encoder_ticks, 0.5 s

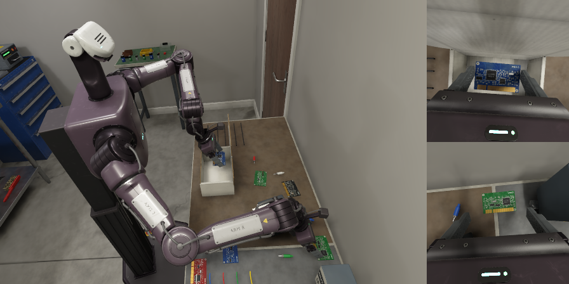R joints 37 52 -31 72 -55 -37 -92, 635 -448 72, 49 -13 -86, -26 -97 0, 110. L joints 95 17 -106 117 -72 -27 -7, 427 -8 135, 42 -11 -90, -26 -97 0, 89. Torso joints 814. Base. Camera 259 -796 929, 14 74 -66, 96 -26 -9
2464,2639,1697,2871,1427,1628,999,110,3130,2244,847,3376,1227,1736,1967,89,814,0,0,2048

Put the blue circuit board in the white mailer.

2463,2639,1697,2874,1426,1627,1001,110,3051,2221,780,3308,1311,1652,1915,82,814,0,0,2048
